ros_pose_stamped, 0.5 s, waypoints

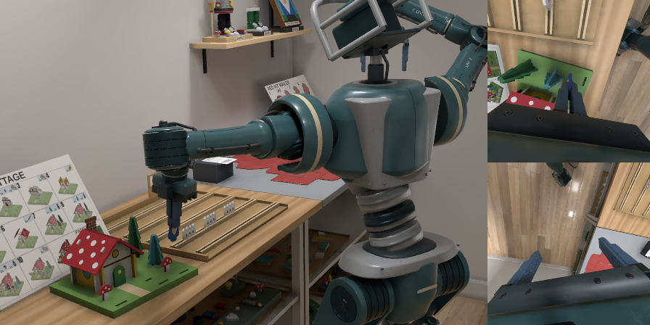R 361 -328 1257, 0 0 -100, 58 82 0, 110. L 318 408 936, 10 3 -99, -91 -39 -11, 5. Base. Camera -1140 1046 1510, 83 -49 -26, -51 -86 -3
right_pose: {position: {x: 0.3614, y: -0.3280, z: 1.2573}, orientation: {x: 0.302, y: 0.953, z: -0.001, w: 0.003}}
right_gripper: {position: 0.1100}
left_pose: {position: {x: 0.3183, y: 0.4083, z: 0.9357}, orientation: {x: -0.833, y: 0.550, z: -0.035, w: 0.042}}
left_gripper: {position: 0.0053}
base: {forward: 0.0000, left: 0.0000, turn_left: 0.000}

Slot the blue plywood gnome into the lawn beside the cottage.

right_pose: {position: {x: 0.3613, y: -0.3280, z: 1.2574}, orientation: {x: 0.302, y: 0.953, z: -0.002, w: 0.003}}
left_pose: {position: {x: 0.2715, y: 0.4994, z: 0.8956}, orientation: {x: -0.822, y: 0.564, z: -0.047, w: 0.062}}
left_gripper: {position: 0.0003}
base: {forward: 0.0001, left: 0.0000, turn_left: 0.000}
